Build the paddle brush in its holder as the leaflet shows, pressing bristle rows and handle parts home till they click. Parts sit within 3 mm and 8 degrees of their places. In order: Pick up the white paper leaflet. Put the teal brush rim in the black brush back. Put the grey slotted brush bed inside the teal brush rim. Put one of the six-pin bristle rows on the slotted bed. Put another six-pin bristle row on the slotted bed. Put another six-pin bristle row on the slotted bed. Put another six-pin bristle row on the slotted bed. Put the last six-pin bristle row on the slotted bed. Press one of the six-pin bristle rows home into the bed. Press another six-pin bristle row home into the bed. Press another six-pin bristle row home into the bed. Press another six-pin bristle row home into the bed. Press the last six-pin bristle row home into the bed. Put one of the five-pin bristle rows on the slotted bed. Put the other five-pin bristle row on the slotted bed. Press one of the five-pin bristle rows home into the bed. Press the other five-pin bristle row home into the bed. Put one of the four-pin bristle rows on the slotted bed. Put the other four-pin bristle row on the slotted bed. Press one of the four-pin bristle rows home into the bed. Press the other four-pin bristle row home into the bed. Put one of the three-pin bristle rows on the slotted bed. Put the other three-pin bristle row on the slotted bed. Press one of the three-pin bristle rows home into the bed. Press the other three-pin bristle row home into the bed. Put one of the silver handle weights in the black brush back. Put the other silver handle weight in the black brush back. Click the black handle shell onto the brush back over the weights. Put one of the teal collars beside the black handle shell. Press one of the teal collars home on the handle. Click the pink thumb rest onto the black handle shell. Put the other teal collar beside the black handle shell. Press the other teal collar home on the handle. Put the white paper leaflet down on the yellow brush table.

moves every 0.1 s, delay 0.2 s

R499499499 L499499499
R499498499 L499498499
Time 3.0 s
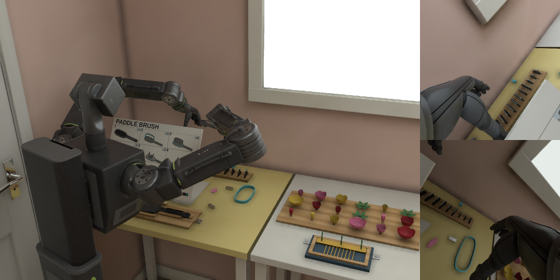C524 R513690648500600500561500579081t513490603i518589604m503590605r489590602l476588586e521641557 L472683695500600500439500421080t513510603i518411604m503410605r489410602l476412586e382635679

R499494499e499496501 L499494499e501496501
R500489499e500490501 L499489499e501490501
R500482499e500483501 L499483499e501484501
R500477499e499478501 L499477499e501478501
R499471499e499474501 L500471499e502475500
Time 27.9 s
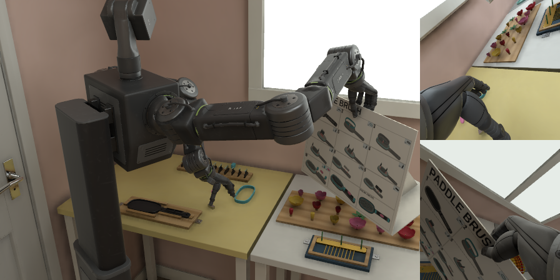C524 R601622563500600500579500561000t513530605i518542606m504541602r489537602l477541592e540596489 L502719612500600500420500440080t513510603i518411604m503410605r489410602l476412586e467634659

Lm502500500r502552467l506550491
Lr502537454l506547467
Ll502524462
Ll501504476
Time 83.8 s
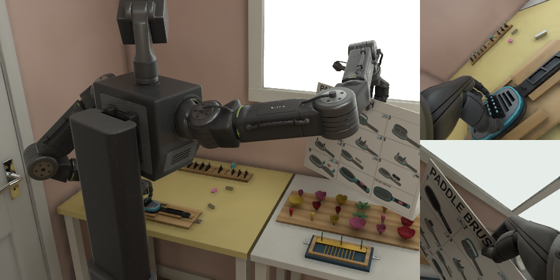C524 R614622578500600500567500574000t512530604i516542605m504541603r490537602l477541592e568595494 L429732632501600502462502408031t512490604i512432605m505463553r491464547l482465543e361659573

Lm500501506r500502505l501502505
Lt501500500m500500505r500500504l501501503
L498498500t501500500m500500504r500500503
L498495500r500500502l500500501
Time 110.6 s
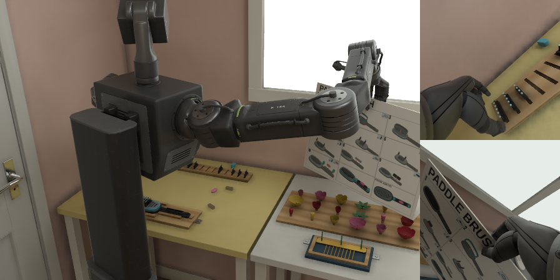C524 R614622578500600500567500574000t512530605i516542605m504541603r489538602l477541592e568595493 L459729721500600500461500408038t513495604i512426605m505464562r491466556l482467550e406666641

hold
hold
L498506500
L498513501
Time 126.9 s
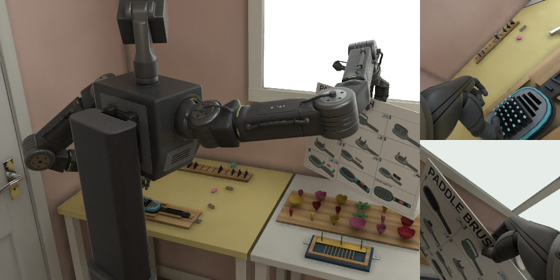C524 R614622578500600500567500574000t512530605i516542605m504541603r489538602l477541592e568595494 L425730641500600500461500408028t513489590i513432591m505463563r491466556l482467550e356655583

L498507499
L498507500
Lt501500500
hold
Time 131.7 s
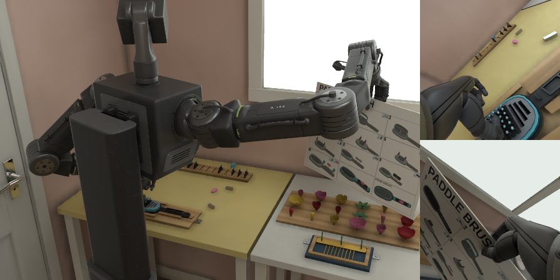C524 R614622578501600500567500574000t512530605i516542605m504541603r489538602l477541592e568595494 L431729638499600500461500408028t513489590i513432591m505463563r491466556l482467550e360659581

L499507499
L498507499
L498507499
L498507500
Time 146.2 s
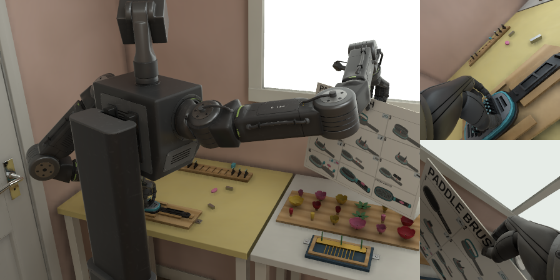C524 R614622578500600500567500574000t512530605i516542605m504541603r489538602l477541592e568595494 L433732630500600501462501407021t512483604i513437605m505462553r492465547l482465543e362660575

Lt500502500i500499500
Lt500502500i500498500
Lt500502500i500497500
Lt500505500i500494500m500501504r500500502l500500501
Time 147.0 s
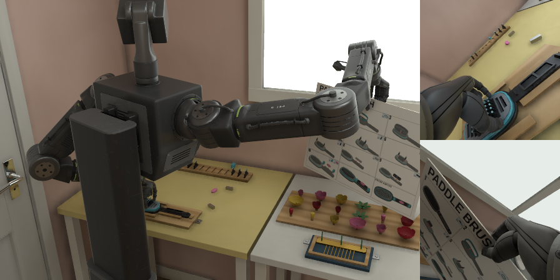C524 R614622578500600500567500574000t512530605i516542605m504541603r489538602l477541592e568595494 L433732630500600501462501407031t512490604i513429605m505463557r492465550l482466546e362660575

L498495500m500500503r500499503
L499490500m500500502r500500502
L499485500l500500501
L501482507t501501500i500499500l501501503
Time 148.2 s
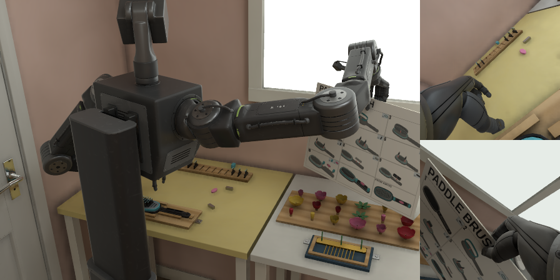C524 R614622578500600500567500574000t512530605i516542605m504541603r489538602l477541592e568595494 L442724653500600500462500407032t513492604i513430605m505463562r492466555l482468550e365665594

L524498568
L524498569501500500500
L524498569
L524498569
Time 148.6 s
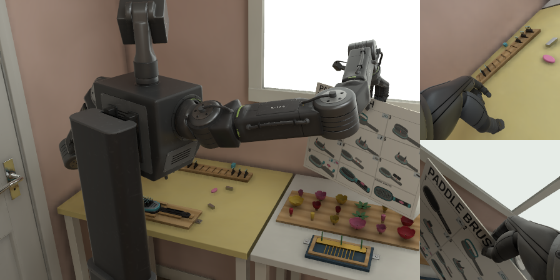C524 R614622578501600500567500574000t512530605i516542605m504541603r489538602l477541592e568595494 L450724675500600500462500407032t513492604i513430605m505463562r492466555l482468550e375670612

L524498568
L524499568
L524499567
L521504558
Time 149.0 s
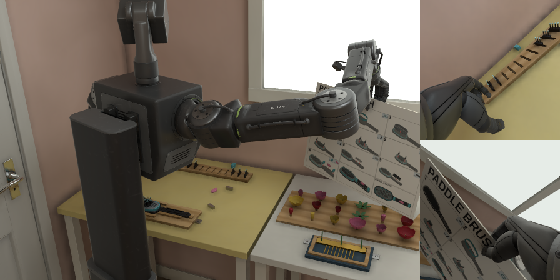C524 R614622578501600500567500574000t512530605i516542605m504541603r489538602l477541592e568596493 L458724698500600500462500407032t513492604i513430605m505463562r492466555l482468550e389671626

L515512542
L509516524
L504512511
hold
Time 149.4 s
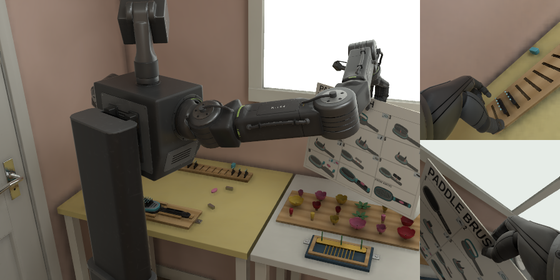C524 R614622578501600500567500574000t512530605i516542605m504541603r489538602l477541592e568596493 L464726716500600500462500407032t513492604i513430605m505463562r492466555l482468550e405668638

hold
L499501499500500500500
hold
hold
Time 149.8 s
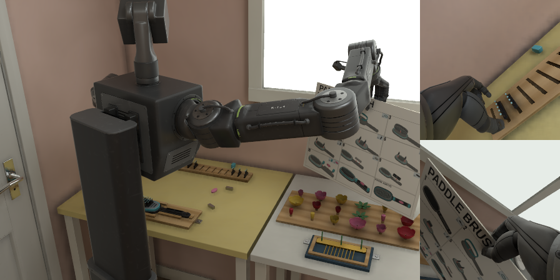C524 R614622578501600500567500574000t512530605i516542605m504541603r489538602l477541592e568596493 L465728718500600501462501407032t513492604i513430605m505463562r492466555l482468550e409668639

L499500499
hold
hold
L499507500500501500500
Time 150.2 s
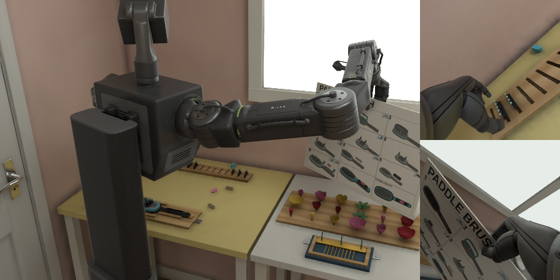C524 R614622578500600500567500574000t512530605i516542605m504541603r489538602l477541592e568596493 L465728718500600500462500407032t513492604i513430605m505463562r492466555l482468550e409668639

L500514500500502500500
L500520500
L500521499
L499515499
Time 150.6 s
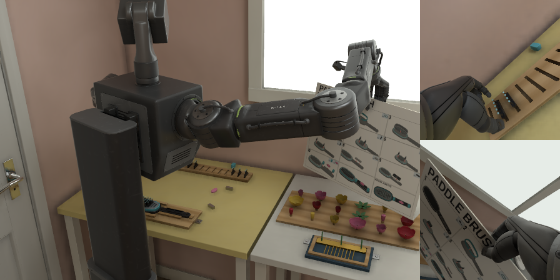C524 R614622578500600500567500574000t512530605i516542605m504541603r489538602l477541592e568596493 L465731718500600500461500408032t513492604i513430605m505463562r492466555l482468550e410668639

hold
hold
Lt500497500i500502500
Lt500491500i500508500
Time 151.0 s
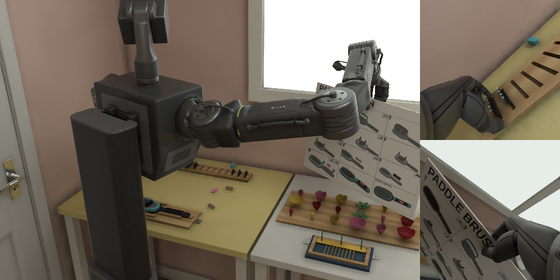C524 R614622578500600500567500574000t512530605i516542605m504541603r489538602l477541592e568596493 L465736718500600500460500408032t513492604i513430605m505463562r492466555l482468550e413669639

Lt500488500i500512500
Lt500498500i500503500
Lt501493499i501508499m500500499r500500499l500499499
Lt501487497i501513497m500500497r500500497l500500498
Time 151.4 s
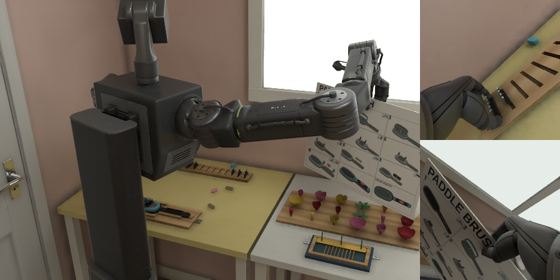C524 R614622578500600500567500574000t512530605i516542605m504541603r489538602l477541592e568596493 L465736718500600500460500408022t513485605i513436606m505463562r492466555l482468550e413669639

Lt501485497i501515497l501500498
Lt501485497i502516497m500500497l501500498
Lm500500497r500500498l501500498
Lr500500498l500500498
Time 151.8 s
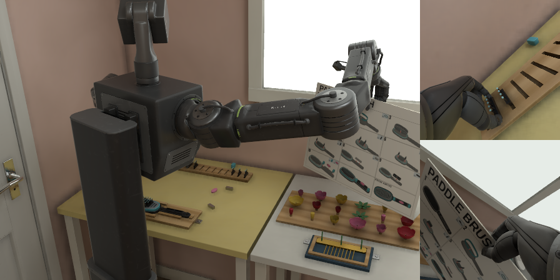C524 R614622578500600500567500574000t512530605i516542605m504541603r489538602l477541592e568596493 L465736718500600500460500408021t513483604i512437605m505463559r492466553l483467548e413669639

Lm500500497r500500498l500500498
hold
Lt501485497m500500498r500500498l500500498
L499498499m500500498
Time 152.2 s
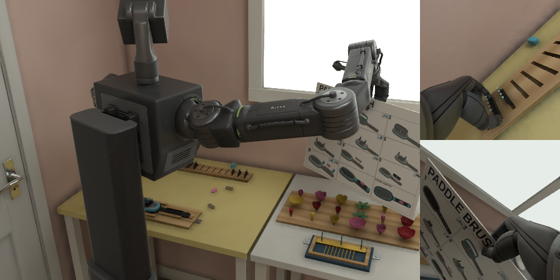C524 R614622578500600500567500574000t512530605i516542605m504541603r489538602l477541592e568596493 L465736718500600501460500408021t513484604i513437606m505463556r492467550l483467546e413669639

L499495499
L499490500m500499498r499499499l500499499
L499485500
L497476497
L495465493
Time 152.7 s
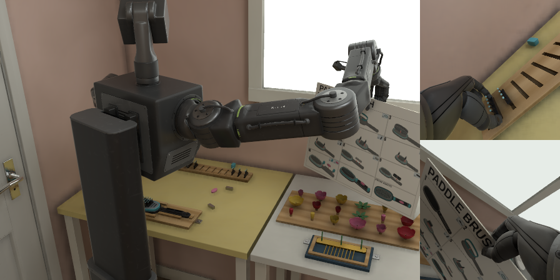C524 R614622578500600500567500574000t512530605i516542605m504541603r489538602l477541592e568596493 L465735718500600500460500408021t513484604i513437606m505463553r492466549l482467544e413669639

L488463481r500499499l500499499
L479470464
L470482450e444500476
L465491441
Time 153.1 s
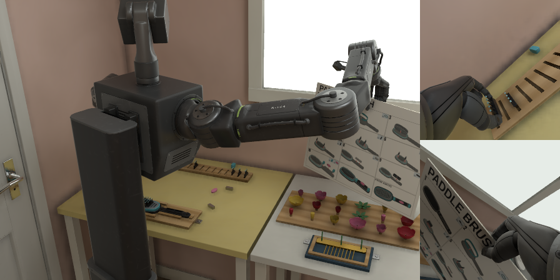C524 R614622578500600500567500574000t512530605i516542605m504541603r489538602l477541592e568596493 L464726716500600501461501408021t513484604i513437606m505462552r491465548l482466543e406668638

L463497438499500499500
L463499437
L463500437
L463500437
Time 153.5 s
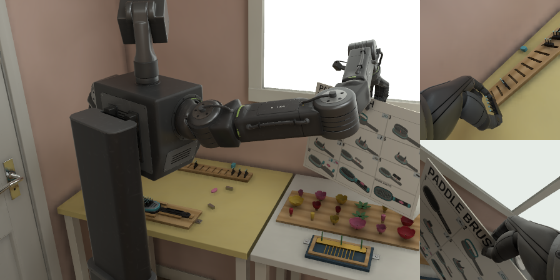C524 R614622578500600500567500574000t512530605i516542605m504541603r489538602l477541592e568595493 L454721699500600501461501408021t513484604i513437606m505462552r492465547l482465543e387668629

L463500437
L463500436
L462501436
L462501437499499501500
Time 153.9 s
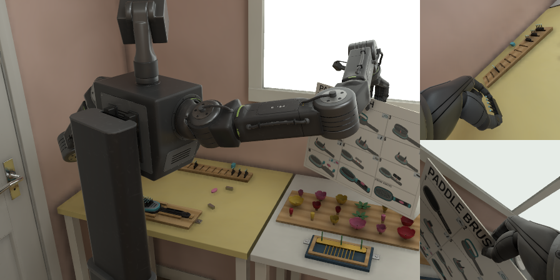C524 R614622578500600500567500574000t512530605i516542605m504541603r489538602l477541592e568595493 L443721679501600501461501408021t513484604i513437606m505462552r492465547l482465543e371665615

L462500437e469475446
L463500437
L464503439
L466509443
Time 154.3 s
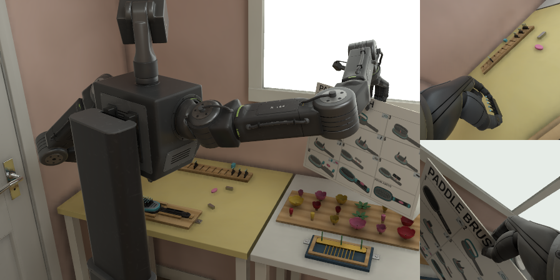C524 R614622578500600500567500574000t512530605i516542605m504541603r489538602l477541592e568595494 L431721658500600500461500408021t513484604i513437606m505462552r492465547l482465543e359659597

L472515455
L482522470
L490521484
Lt503484497r500499499
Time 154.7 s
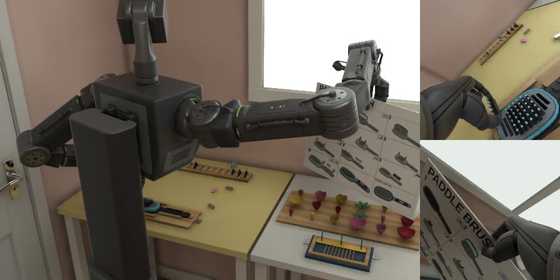C524 R614622578500600500567500574000t512530605i516542605m504541603r489538602l477541592e568595494 L421723640500600500461500408021t513484604i513437606m505462552r492465547l482465543e354650579

L498507498
hold
hold
Lt500485497
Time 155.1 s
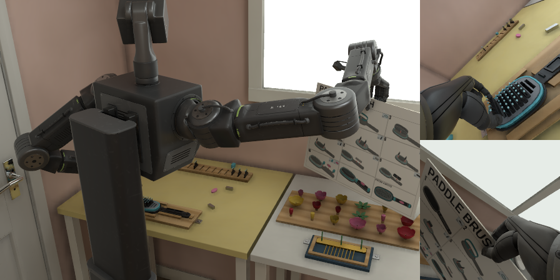C524 R614622578500600500567500574000t512530605i516542605m504541603r489538602l477541592e568595494 L418728636500600500461500408021t514484605i513437606m505462552r492464547l482465543e355651574

hold
hold
hold
hold
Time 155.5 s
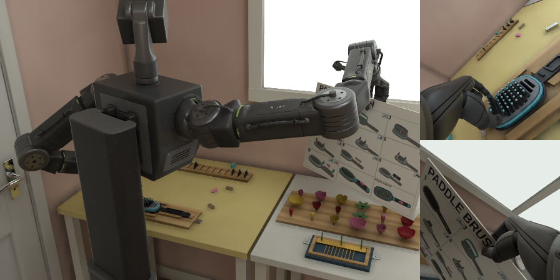C524 R614622578500600500567500574000t512530605i516542605m504541603r489538602l477541592e568595494 L418729636500600500461500408021t514484605i513437606m505462552r492464547l482465543e355651574

hold
L500502499501501500500
L500505499501502501500
L500506499
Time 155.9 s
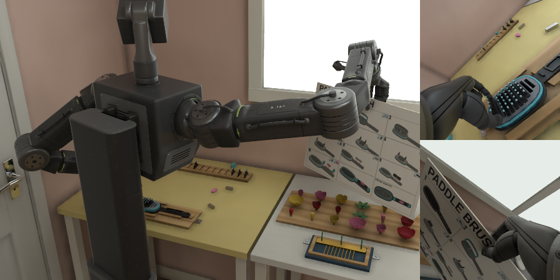C524 R614622578500600500567500574000t512530605i516542605m504541603r489538602l477541592e568595494 L418729636500600500461500408021t514484605i513437606m505462552r492464547l482465543e355651574

L500507499
L500507500
L499506500
hold
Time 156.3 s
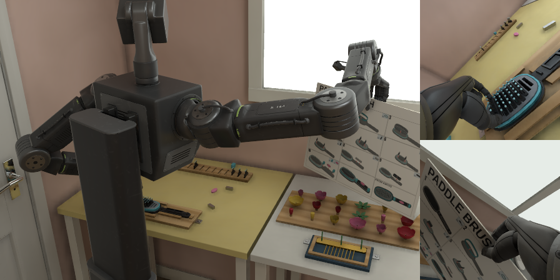C524 R614622578500600500567500574000t512530605i516542605m504541603r489538602l477541592e568595494 L419730635499600501460500408021t514484605i513437606m505462552r492464547l482465543e356652574

hold
hold
Lt500492499i500508499
Lt500501500i500501500
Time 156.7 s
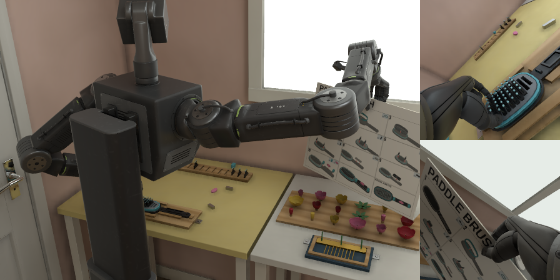C524 R614622578500600500567500574000t512530605i516542605m504541603r489538602l477541592e568595494 L419732636499600501460500408021t514484605i513437606m505462552r492464547l482465543e356653574

Li500499500
Lt500501500i500498500
Lt500501500i500498500
Lt500502500i500497500
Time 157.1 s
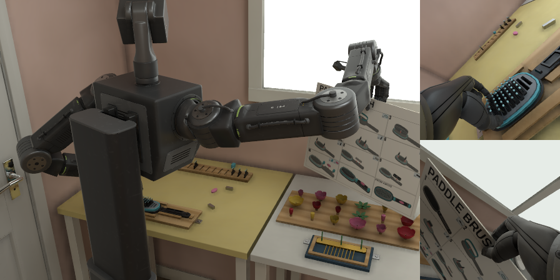C524 R614622578500600500567500574000t512530605i516542605m504541603r489538602l477541592e568595494 L419732636499600501460500408024t514485605i513436606m505462552r492464547l482465543e356653574

Lt500505500i500494500m500501504r500501503l500500502
Lt499504500i500494500m500502506l500501502
Li500497500m500502506r500501506l501502505
Li499500500m500500505r500501503l500501503
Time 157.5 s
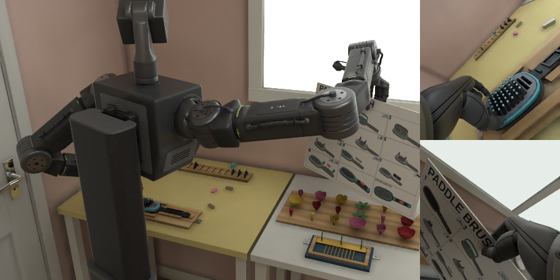C524 R614622578500600500567500574000t512530605i516542605m504541603r489538602l477541592e568595494 L419732636499600501460500408027t514488605i513433606m505462553r492464547l482465543e356653574

L499498500m500499504
L499495499i500501500r500500502l500500501
L499490499r500500503
L499485499m500500501r500500502l500500501
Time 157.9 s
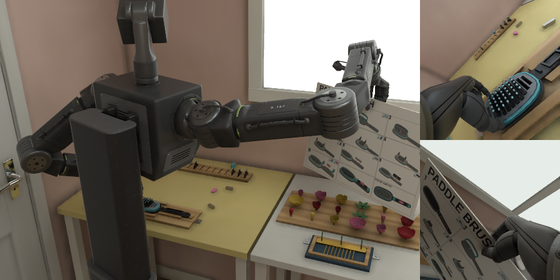C524 R614622578500600500567500574000t512530605i516542605m504541603r489538602l477541592e568595494 L419732636499600501460500408031t513490605i512430606m505464561r492466552l482467547e356653574

L499481500r500500502l500500501
L499478500l500500501
L499481500l501500501e492489504
Ll501500501e494492503
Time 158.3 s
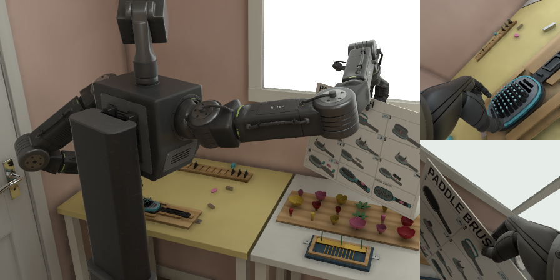C524 R614622578500600500567500574000t512530605i516542605m504541603r489538602l477541592e568595494 L419728635499600501460500408031t513490605i513431606m505463562r492466555l482467548e355651574

hold
Ll500500501
hold
hold
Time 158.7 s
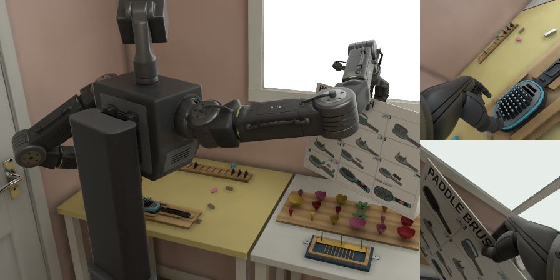C524 R614622578500600500567500574000t512530605i516542605m504541603r489538602l477541592e568595494 L419723636499600501460500408031t513490605i513431606m505463562r492466556l482467549e353648575

Lt500501500i500499500
Lt500505500i500494500
Lt500512500i500487500
Lt500517499i500484499
Lt500515498i500487498
hold
